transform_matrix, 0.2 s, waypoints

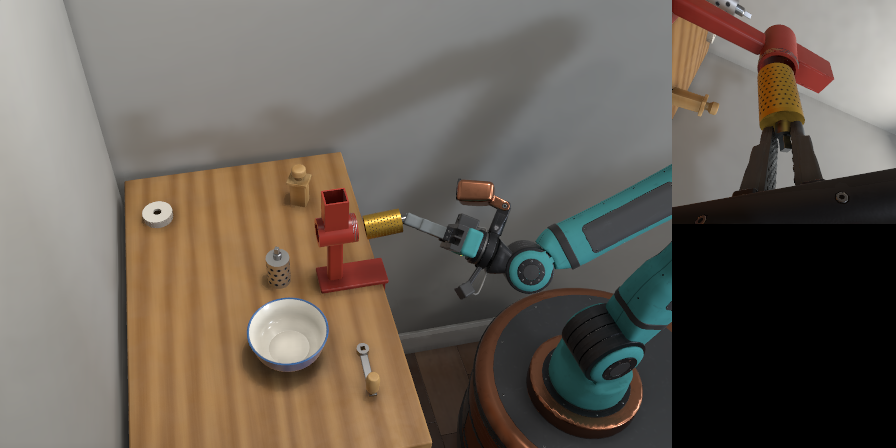R 463 -209 145, 68 -68 26, 32 60 74, 14. Base. Camera 1031 527 1122, -33 -59 -73, -87 49 0
matrix: 0.658 0.318 0.683 0.463 0.420 0.598 -0.683 -0.209 -0.625 0.736 0.259 0.145; gripper: 0.014
base: 0.000 0.000 0.000

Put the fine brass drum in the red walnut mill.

matrix: 0.671 0.316 0.670 0.468 0.410 0.595 -0.691 -0.210 -0.618 0.739 0.270 0.144; gripper: 0.007
